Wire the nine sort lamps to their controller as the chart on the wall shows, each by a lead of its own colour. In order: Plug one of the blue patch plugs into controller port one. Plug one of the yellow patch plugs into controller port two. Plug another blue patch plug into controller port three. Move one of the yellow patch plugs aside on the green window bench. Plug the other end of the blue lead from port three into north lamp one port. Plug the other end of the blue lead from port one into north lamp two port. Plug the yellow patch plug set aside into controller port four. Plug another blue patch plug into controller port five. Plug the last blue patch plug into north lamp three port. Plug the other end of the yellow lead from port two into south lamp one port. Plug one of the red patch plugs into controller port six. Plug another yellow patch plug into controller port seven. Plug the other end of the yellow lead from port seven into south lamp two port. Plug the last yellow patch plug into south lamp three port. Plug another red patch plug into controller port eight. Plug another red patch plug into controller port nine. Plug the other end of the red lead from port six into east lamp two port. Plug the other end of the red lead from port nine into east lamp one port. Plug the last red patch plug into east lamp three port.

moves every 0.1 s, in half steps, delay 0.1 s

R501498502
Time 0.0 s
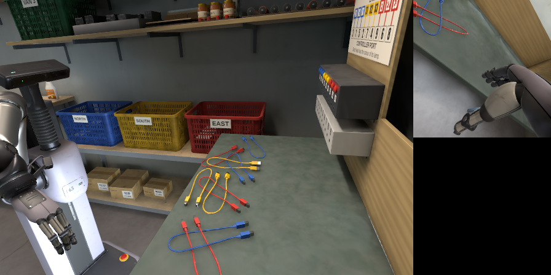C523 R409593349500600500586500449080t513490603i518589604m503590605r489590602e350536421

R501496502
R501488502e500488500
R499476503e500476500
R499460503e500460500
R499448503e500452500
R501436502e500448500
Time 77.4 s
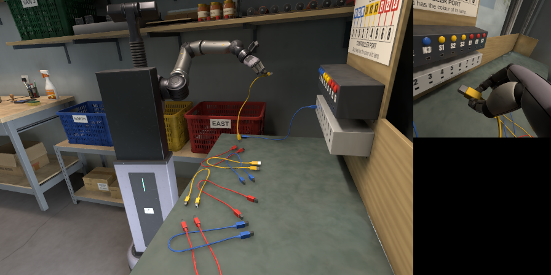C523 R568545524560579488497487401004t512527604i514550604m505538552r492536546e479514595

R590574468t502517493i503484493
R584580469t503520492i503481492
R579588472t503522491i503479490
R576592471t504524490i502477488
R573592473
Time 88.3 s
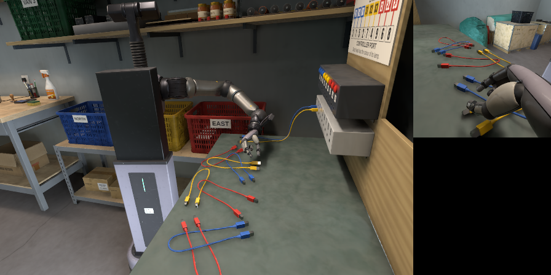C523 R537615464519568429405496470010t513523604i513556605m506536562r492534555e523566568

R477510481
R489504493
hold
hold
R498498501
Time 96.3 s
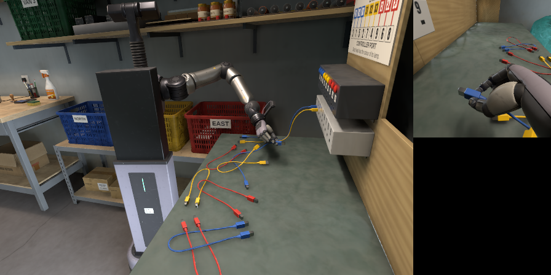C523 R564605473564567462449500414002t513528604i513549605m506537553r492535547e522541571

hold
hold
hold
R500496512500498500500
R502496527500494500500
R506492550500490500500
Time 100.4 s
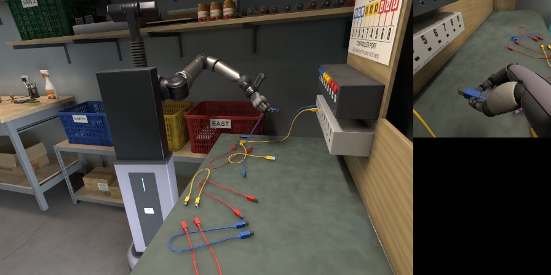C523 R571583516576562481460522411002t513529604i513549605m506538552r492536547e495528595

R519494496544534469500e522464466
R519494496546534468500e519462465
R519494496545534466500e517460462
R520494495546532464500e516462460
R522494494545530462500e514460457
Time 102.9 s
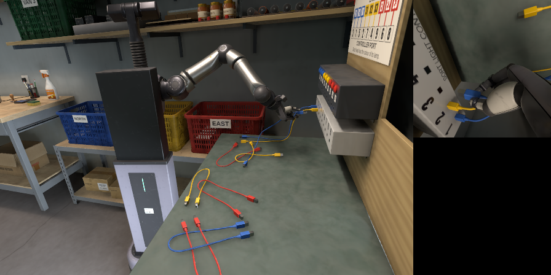C523 R598585503597503524496600503002t511529604i513549605m506538552r492536547e522521547

R533498504
R518498503
hold
hold
hold
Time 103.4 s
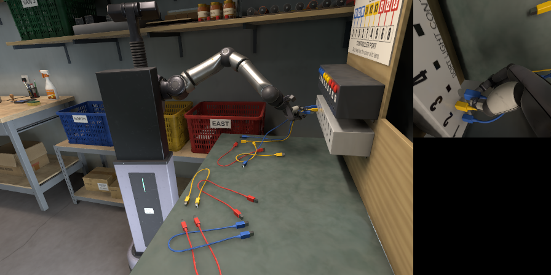C523 R604585503597503525496600503002t511529604i513549605m506538552r492536547e523523546

hold
hold
hold
hold
hold
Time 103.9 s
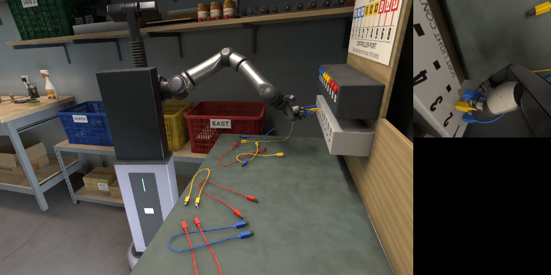C523 R604585503597503525496600503002t511529604i513549605m506538552r492536547e523523546

hold
hold
hold
hold
hold
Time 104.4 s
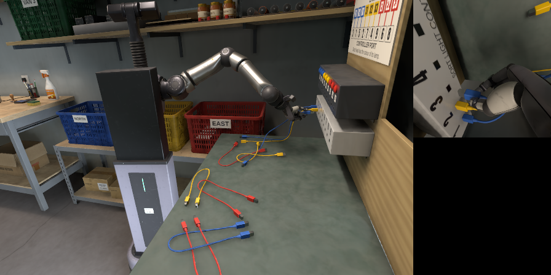C523 R604585503597503525496600503002t511529604i513549605m506538552r492536547e523523546

R505498497504504502500
R510496494509506507500
R517496490511508507500
R517496490513508506500
R515496491509506504500
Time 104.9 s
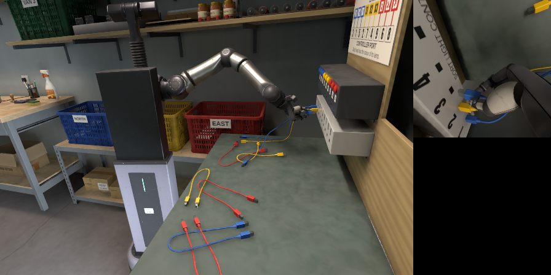C523 R606585502597505522493599508002t511529604i513549605m506538552r492536547e524524544

R511498496
hold
R504498502
hold
R501498506
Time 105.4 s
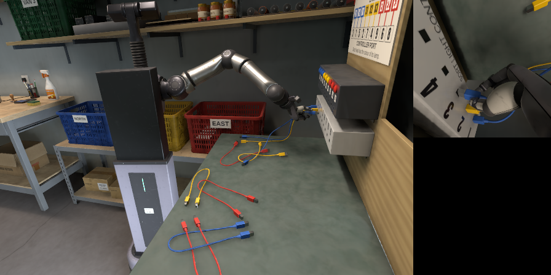C523 R608585501598506520492599511002t511529604i513549605m506538552r492536547e524525543

R502498503
R504498502500498500500
R501498495500488500500e509522492
R498498489500476500500e516540484
R497496483500466500500e519552470
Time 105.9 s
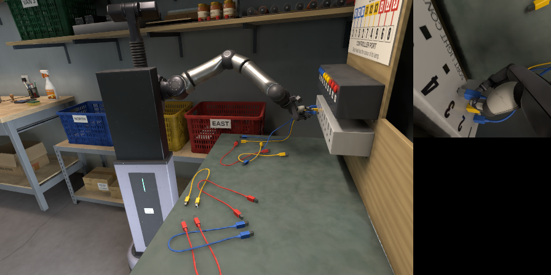C523 R609585501597506522492599511002t511529604i513549605m506538552r492536547e525526543

R497498483500462500500e518558464
R499498487500472500500t503514496i503486495e515550470
R500498493500482500500t503516494i503483493e509536481
R502498499t503514496i503486495
Rt503516494i502483493
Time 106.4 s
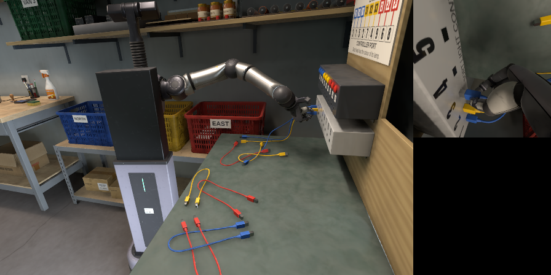C523 R609585498590507543489599509002t511530604i513550605m506538552r492536547e528537537

Rt503518493i503481492
Rt504520492i504479491
Rt504521491i504477490
Rt504522490i500476488
Rt504519492i502479490
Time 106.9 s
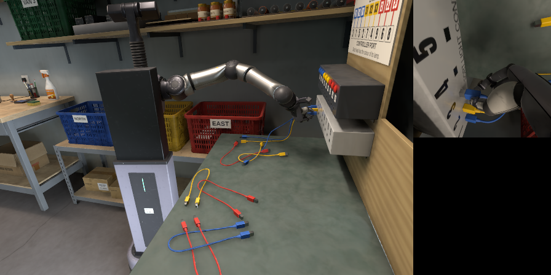C523 R609585498590506543489599509001t510531604i514550606m506538552r492536547e528537537

Rt504514495i502483494
Rt505515494i503483493
Rt505517493i503481492
hold
R501496502t504520492i503478490
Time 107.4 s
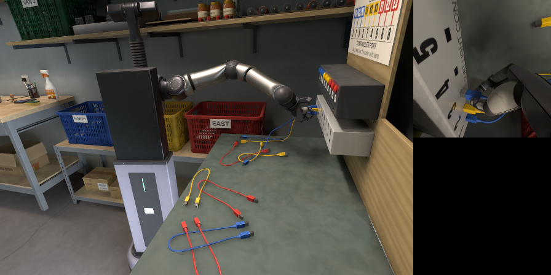C523 R609585498590506543489599509001t510530604i514550606m506538552r492536547e528537537

Rt504518494i503480492
Rt505520492i504479490
R504498502t505523490i503475488
R507496500t506526487i504471484
R509496499t507530485i507468482
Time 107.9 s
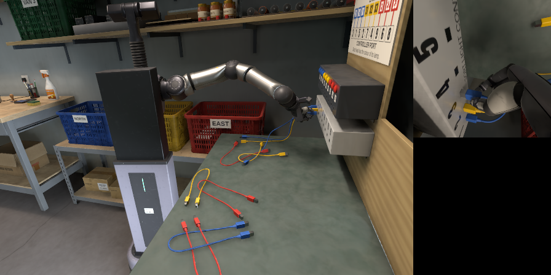C523 R609585498590506543489599509001t509531604i513550606m506538552r492536547e528537537

R511496498t508533482i507465479
Rt509535479i508463475
R506498499
Rt509535479i508462475
hold
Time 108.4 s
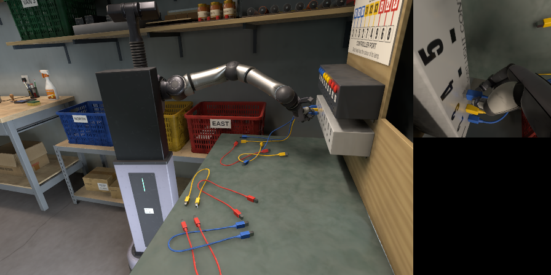C523 R610585498590507543489599509000t509532603i513550606m506538552r492536547e528538536

hold
R506496503
R508494502
R513494502
R516494500
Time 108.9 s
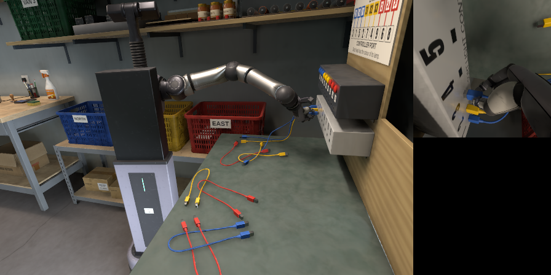C523 R611585498590507543488599509000t508533603i513551606m506538552r492536547e529539535

R521494499
R524494497
R527494498
R527496498
hold
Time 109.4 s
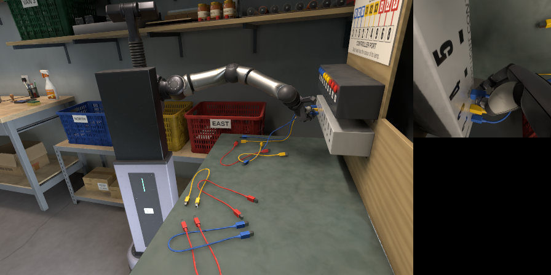C523 R612584497590507543488599509000t504537601i513554606m506538552r492536547e529541533

hold
hold
R511498503
hold
hold
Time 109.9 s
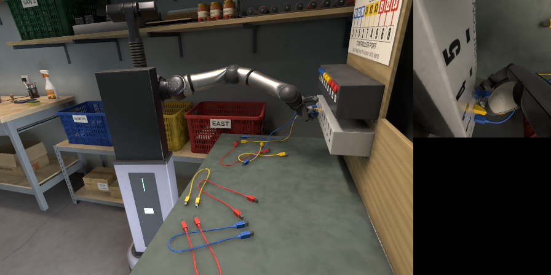C523 R614584497590507543488599509000t504537601i513554606m506538552r492536547e529542533

hold
R508498502t512526485i508461477m500499501
R504498502t510511495i504475489m500500502r500499503
R501498502t508493502i501494497m500497506r500498506
R498498504t507487503i500502499m499499509r500499506
R497496502t508487503i499503499r500499505
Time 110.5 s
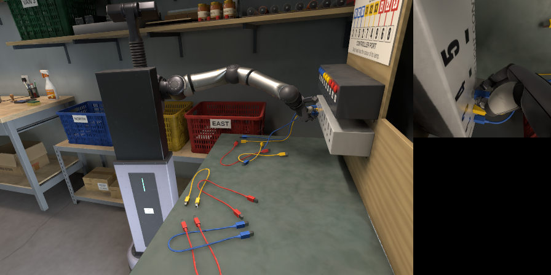C523 R614584497590507543488599509000t508532602i513553606m506536556r492535551e529541533

Rt505488502i499503500r500499504
R488496503497500499500i499502500
R482498506t504494501i500500501m500500501
R476502510496498500500i500499500
R469502511494496501500t500501500
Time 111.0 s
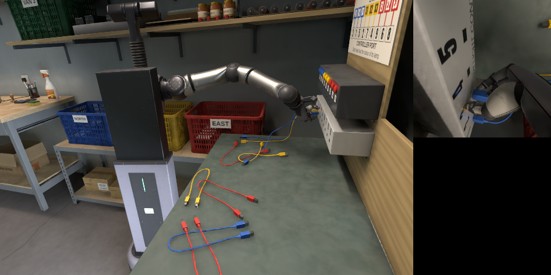C523 R612584497590506543489599508015t514519605i512557606m505536562r492533556e529538536

R469502511494496501500t498503500
R472502512495496503500t498504500
hold
R490500506
hold
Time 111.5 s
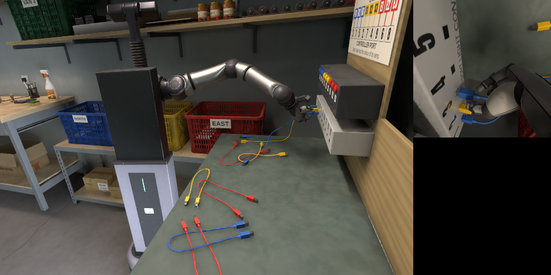C523 R607585499589509545488599504011t513523605i513556605m505536562r492533556e528535539

hold
hold
R499496503t500506500i501495500
R499494503
R500492504t500506500
Rt500505500i500495500
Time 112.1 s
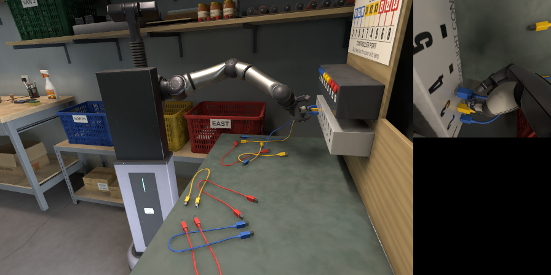C523 R607585499589509545487599504004t513527605i514552605m505536562r492533556e528535539

R501494502t500505498i500496499
R503494501t501516494i502484494m500500498r500500498
R506494499t502519491i503481491m500500497
R510496497t503520491i504479490r500500497
R516496495t504527485i505471483m500500497
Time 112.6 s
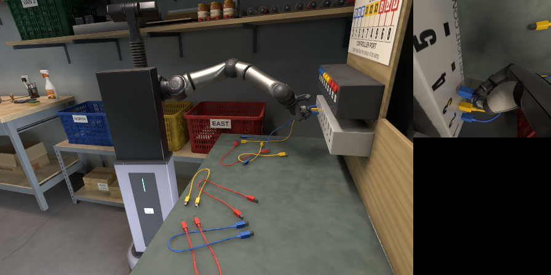C523 R607584499589510545487599504000t513535603i517549605m505536560r492533554e528535538

R523496496t504529482i503468480m500500497r500500498
R526498496t504526484i505471482r500500498
R526498496t505521488i506473485m500500497r500500498
Rt505522488r500500498
Rt505523487i506471483m500500497r500500498
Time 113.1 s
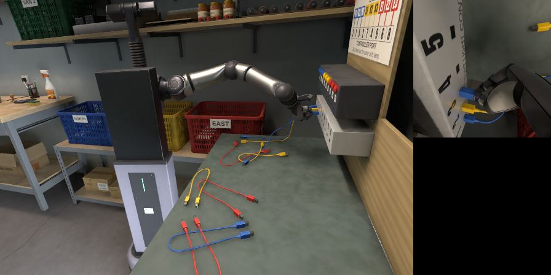C523 R609584498588510545486599504000t511538602i513549605m505537556r492534551e528538536

Rt505521489i506472485r500500498
Rt505520490i506473486m500500498r500501498
Rt504518490i505475487m500501498
Rt504515493i504477490
Rt504512494i504479491m500501500
R515498502t503501499i502490496m500498503r500500503
R514498504t502489502i500502499m500500505r500500506
R506498503t502484503i500506500m500499505r500499507
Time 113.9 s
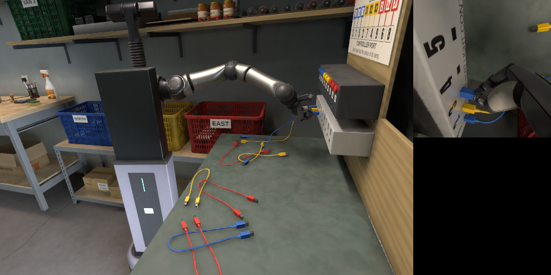C523 R609584498588510545486599504000t511538602i513550605m505537554r492534549e528538536

R501498502t502482503i499507500m500500504
R494500501t501487502i499506501m500500502
R481500500t500496501i500504501m500500502
R460496498499500498500i500501500m500500502
R439496499495496496500t500502500i500499500m500500502
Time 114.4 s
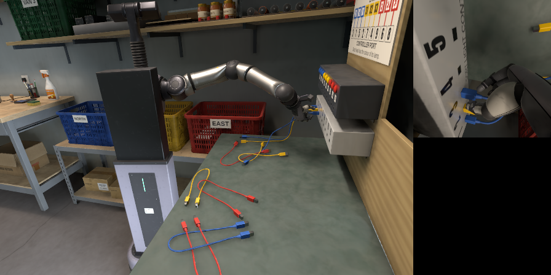C523 R608584498589510545487599504014t513521605i512558606m505537560r492533555e528535538

R426500500490492494500i500498500m500500502
R423506504481486491500m500500502
R424508510470480485500
R434512514461474481500
R442512516453468479500e495492531
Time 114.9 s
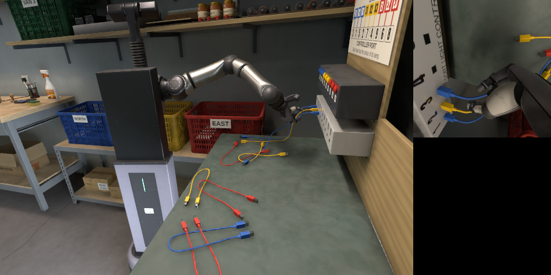C523 R593585498585510551494599491011t513523605i513556606m505536562r492533555e526530544

R450514513450466478500e497500530
R453514514449464477500
R453514514449466477500
R453514514449464477500
R452514517449464477500
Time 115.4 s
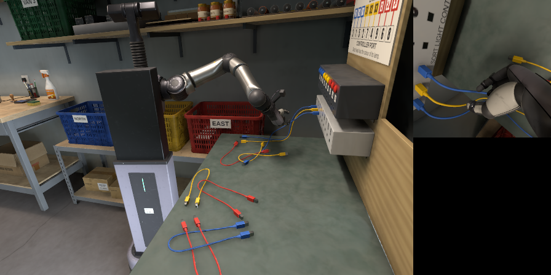C523 R582588501573518566517589457011t513523605i513556606m505536562r492533555e525529550

R451514515447464478500
R451514515447464478500
R452514517447464478500
R452516517449464477500
R452518517449464477500
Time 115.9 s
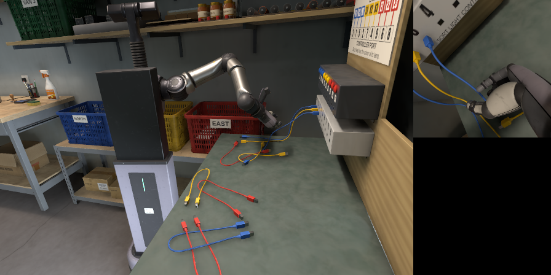C523 R572592505559534573544563436011t513523605i513556606m505536562r492533555e525530554

R454522513450464478500
R457528514450464478500
R462534511448464479500
R464540510448464479500
R466542509448462479500
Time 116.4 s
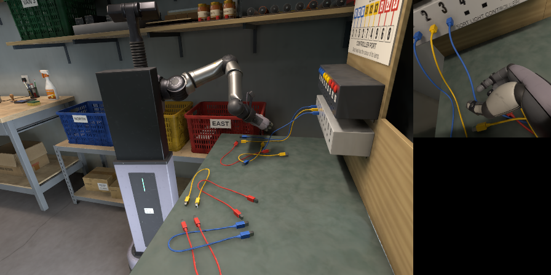C523 R562599507547552571569529433011t513523605i513556606m505536562r492533555e526533554

R466544509450462478500
R466544509450462478500
R464546510450462478500
R466544509453464479500
R468540509457466482500
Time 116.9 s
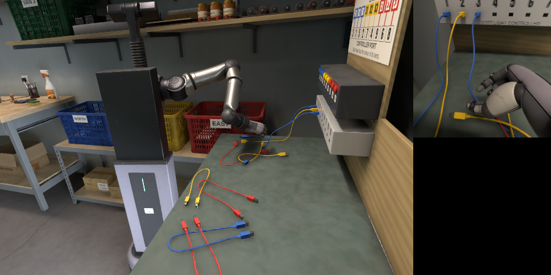C523 R555609509538570560587495451011t513523605i513556606m505536562r492533555e528539550

R475530508465472484500
R481522507474480488500
R488514503484488493500
R494506501
hold
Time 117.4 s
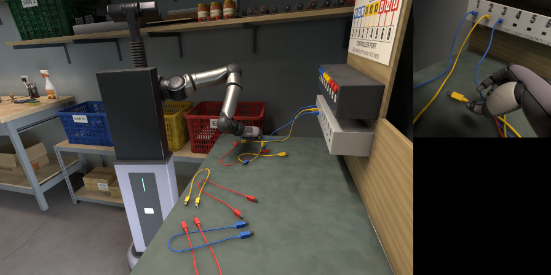C523 R551615509536579550592477468011t513523605i513556606m505536562r492533555e529542548

hold
hold
R503504505t500497500i500503500
R511510510
R520522518500502500500
R529530522500504500500
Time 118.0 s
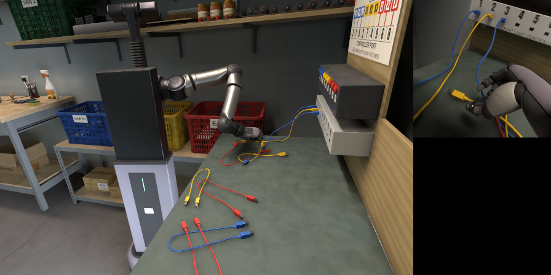C523 R552617510536579550592477469015t513520605i513559606m505536563r492533555e529542548

R534538526
R534540526500504500500
R525538522
R517532518
R509522511
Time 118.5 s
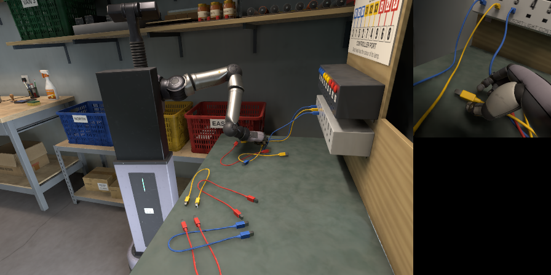C523 R559625515537579549592478467015t513520605i513559606m505536563r492533555e529543547

R505514509
hold
hold
Rt498498500
hold
